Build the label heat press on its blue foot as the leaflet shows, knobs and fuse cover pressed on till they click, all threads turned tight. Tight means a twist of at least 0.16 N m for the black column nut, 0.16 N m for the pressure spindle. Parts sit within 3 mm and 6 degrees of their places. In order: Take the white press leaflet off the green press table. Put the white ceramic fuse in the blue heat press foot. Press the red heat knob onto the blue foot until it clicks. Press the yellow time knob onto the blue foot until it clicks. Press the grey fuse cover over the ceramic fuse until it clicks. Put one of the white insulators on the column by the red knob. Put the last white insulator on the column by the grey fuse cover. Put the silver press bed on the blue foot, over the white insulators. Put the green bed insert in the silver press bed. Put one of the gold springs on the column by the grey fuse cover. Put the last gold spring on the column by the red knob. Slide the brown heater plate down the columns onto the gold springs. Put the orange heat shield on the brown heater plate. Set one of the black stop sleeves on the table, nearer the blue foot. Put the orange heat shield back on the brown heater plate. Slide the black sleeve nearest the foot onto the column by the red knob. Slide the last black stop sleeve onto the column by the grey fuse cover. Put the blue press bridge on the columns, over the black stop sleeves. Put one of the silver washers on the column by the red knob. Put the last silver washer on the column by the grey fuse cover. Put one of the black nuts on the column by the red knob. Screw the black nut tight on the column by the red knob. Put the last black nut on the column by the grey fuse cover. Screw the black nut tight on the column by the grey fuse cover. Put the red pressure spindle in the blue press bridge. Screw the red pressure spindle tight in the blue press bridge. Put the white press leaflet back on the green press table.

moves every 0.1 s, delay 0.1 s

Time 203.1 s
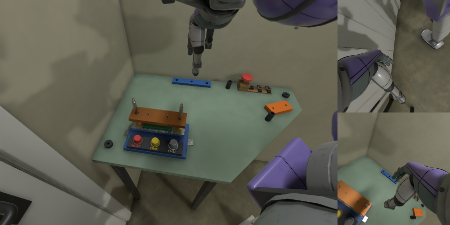C550 R519552336499600501503499600071t515504625i523589625m506590625r490540566e592522312 L451727156522576440551438441096t515512623i521394624m504394625r487393622e464602166 E464550

R554489513500495500500
R554498513500496500500e531525458
R555504513500496499500e526527458 Le500500499
R553511512500496499500e520525459
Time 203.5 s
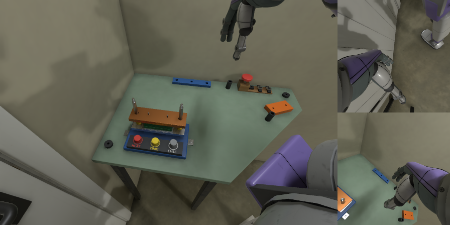C550 R545547342499600500495500600071t516504625i523589625m506590625r490540566e611533290 L451727156522576439551438441096t515512623i521394624m504394625r487393622e464602165 E464550

R552517513500496500500e517523458
R551523512500496499500e514522459
R550526511500496499500e509519464
R548529511500496500500e506516468
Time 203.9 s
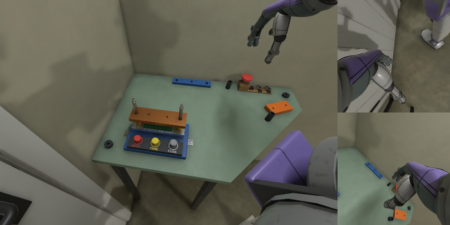C550 R567555347500600500489500599071t516504625i523589625m506590625r490540566e616543274 L451727156522576439551438441096t515512623i521394624m504394625r487393622e464602166 E464550

R546533511500496500500e504516470
R543536510501496499500e502514475
R541538510501497499500e500512481
R540541509500497500500e499512485
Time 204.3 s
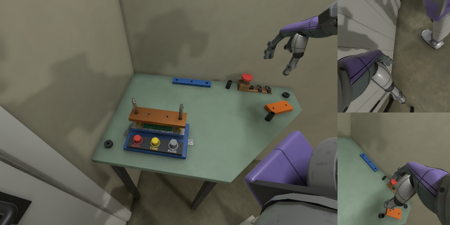C550 R583567351500600500484500599071t516504625i523589625m506590625r490540566e617548265 L450727156522577440551438441096t515512623i521394624m504394625r487393622e464602166 E464550

R537541508500497500500e499509488
R535543508501497500500e498510492
R534544508501497500500e497511496
R532545507e497510501
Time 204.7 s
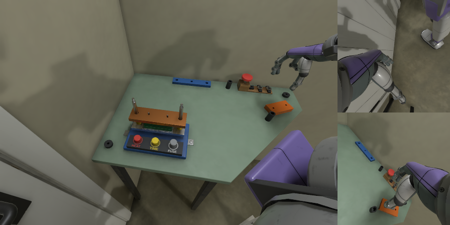C550 R600585355499600500479500598071t515504625i523589625m506590625r490540566e617552260 L451727156522576440551438441096t515512623i521394624m504394625r487393622e464602166 E464550

R530546507500498499500e496510504
R525542506500497499500e496509507
R520537505e498503508
R516531504501499500500e500498507
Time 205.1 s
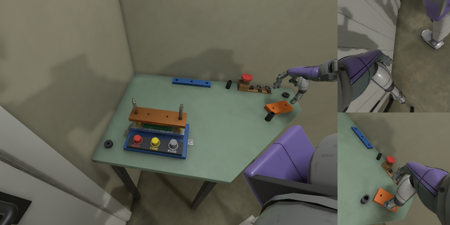C550 R613604358499600499475500597071t516504625i523589625m506590625r490540566e615556262 L450727156522577440551438441096t515512623i521394624m504394625r487393622e464602166 E464550

R513524503501499500500e499500507
R508514502e498503505
Re499502501
R500500500500500499500
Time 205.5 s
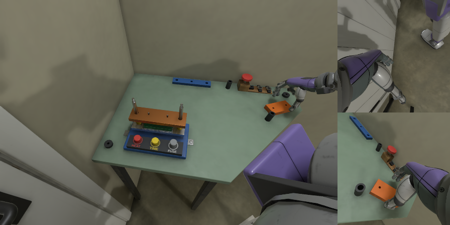C550 R618615359499600500474500596071t516504625i523589625m506590625r490540566e615557264 L450727156522576440551438441096t515512623i521394624m504394625r487393622e464602166 E464550

hold
R500500500t499502500i500498500m500498500
R499505499t500507500i500496500m500496500r500500499
R499510497t500501500i500498500m500498500r501500500
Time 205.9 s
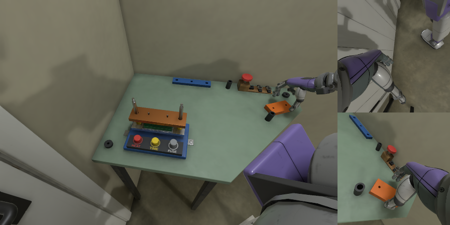C550 R618615359500600500474500596069t515505625i523588625m506589625r490540566e615557264 L451727156522576440551438441096t515512623i521394624m504394625r487393622e464602166 E464550

R500513498t500509500i500495500m500495499r500500499
R500513500t500498500i500501500m500501500r500500501
R500513500
R500512500
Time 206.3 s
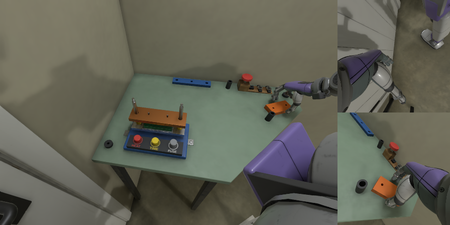C550 R618620358500600500474500596061t515509625i523586625m506586625r490540566e614559265 L451727156522576440551438441096t515512623i521394624m504394625r487393622e464602166 E464550

R500508500
hold
hold
hold
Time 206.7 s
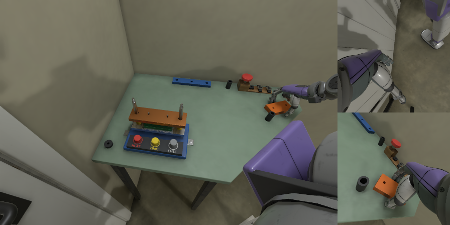C550 R618623358500600500474500596066t515506625i523587625m506588625r490540566e614559265 L451727156522576440551438441096t515512623i521394624m504394625r487393622e464602166 E464550

Rt500505500i500494500m500494500
Rt500511500i500489500m500489500
Rt500511500i500488500m500488500
Rt500503500i500499500m500498500r500500499
Rt500510499i500496500m500496499r500500498
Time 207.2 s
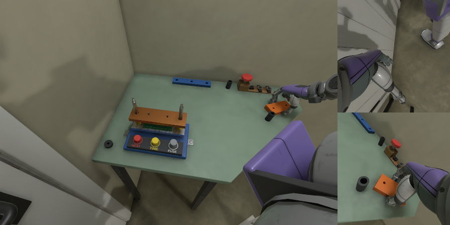C550 R618623358500600500474500596049t515514625i524578625m506578626r490540566e614559265 L451727156522576440551438441096t515512623i521394624m504394625r487393622e464602166 E464550

Rt501521496i499491498m500492497r500500497
Rt502527493i499486497m499487496r500500497
Rt502525494i499487498r500500497
Rt502528493i499484497m499484496r500500497
Rr500500497
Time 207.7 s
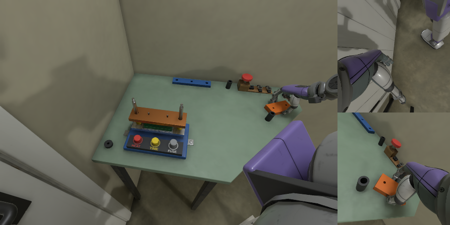C550 R618623358500600500474500596044t515518624i523577625m506577625r490540562e614559265 L451727156522576440551438441096t515512623i521394624m504394625r487393622e464602166 E464550

Rm500485496r500500497
Rt502526494i499486498m500486497r500501497
Rt502524495i499487498m500488497r500501497
R500495500t501521495i499489498m500489497
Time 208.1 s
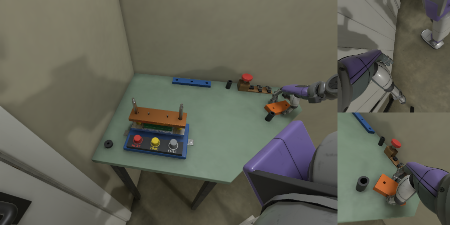C550 R618623358500600500474500596044t515517624i524577625m506577625r490541558e614559265 L451727156522576440551438441096t515512623i521394624m504394625r487393622e464602166 E464550

R501486499t501519496i499490498m500490497r500501498
R502479499500502500500t501517497i499491499m499491498
R501477499500503500500t501518497r500501499e503494494
R494477499500504500500t501520496i499490499m499490498
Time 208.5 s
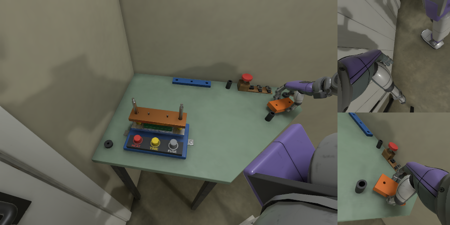C550 R619617358500600500475500597045t515517624i524576625m506577625r490542556e615557264 L451727156522576440551438441096t515512623i521394624m504394625r487393622e464602166 E464550

R482474498500505500500t502521496
R469474498500505500500
R458475498500505500500t501520496e503492495
R452477499500505501500e502494499
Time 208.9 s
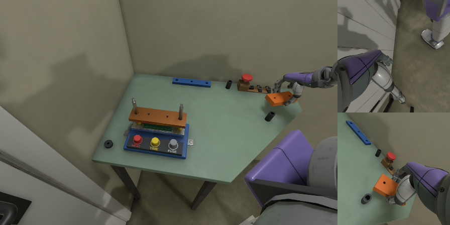C550 R607606357501600500483500599045t515517624i523576626m506576625r490543556e617553260 L450727156522576440551438441096t515512623i521394624m504394625r487393622e464602166 E464550

R448480499500504501500e501495505
R448483498500504500500t501519496m500491497e500496510
R448485498500504500500e499498513
R447486498500503501500e497498520
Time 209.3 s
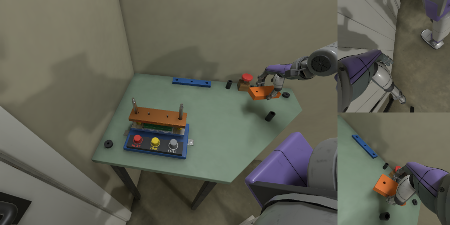C550 R587598357501600501489500599045t515517624i523576626m506576625r490543556e617551261 L451727156522576440551438441096t515512623i521394624m504394625r487393622e464602166 E464550

R447488497499503501500t501521496m500490498e497495524
R447489497499503500500t502523496i499488498m500489498e495493530
R447490496500503500500t502523495m500489497
R447490496500503501500e492479538
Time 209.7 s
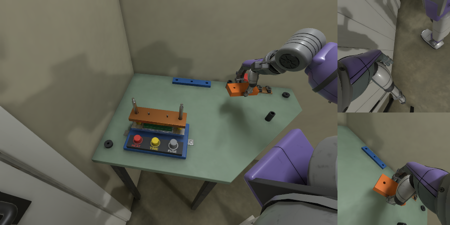C550 R565593355501600500493500600045t515517624i523576626m506577626r490543556e615549272 L450727156522576439551438441096t515512623i521394624m504394625r487393622e464602166 E464550

R445491495500503501500t501521496i499489498e487473545
R446492494500503501500t501520496i499490498m500490497e482468548
R445493493500503500500e475470550
R446494492499504500500t501519496
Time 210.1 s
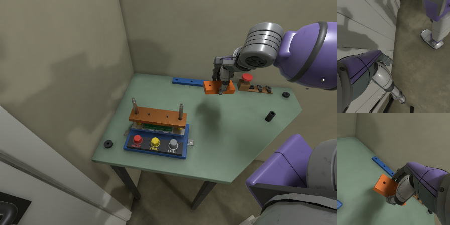C550 R542590353500600500498500600045t515517624i523576625m507576625r490543556e611538290 L451727156522576439551438441096t515512623i521394624m504394625r487393622e464602166 E464550

R445493492500504501500
R446496489499504501500t501520496
R447497487499503500500t502522495i499490498
R448498485500504500500t502524495i499489498m499489497e444478538
